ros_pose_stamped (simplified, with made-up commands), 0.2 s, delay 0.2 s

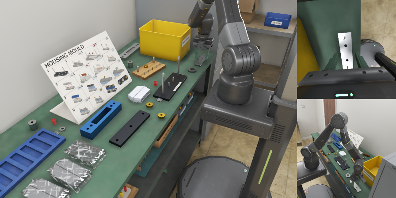R 337 -401 34, 0 0 -100, -100 1 0, 54. Base. Camera -60 1014 761, 39 -71 -59, -88 -47 -2
pose: {position: {x: 0.3373, y: -0.4009, z: 0.0344}, orientation: {x: -0.704, y: 0.710, z: 0.001, w: 0.001}}
gripper: {position: 0.0537}
base: {forward: 0.0000, left: 0.0000, turn_left: 0.000}

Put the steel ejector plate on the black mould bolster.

pose: {position: {x: 0.3373, y: -0.4009, z: 0.0157}, orientation: {x: -0.704, y: 0.710, z: 0.002, w: -0.004}}
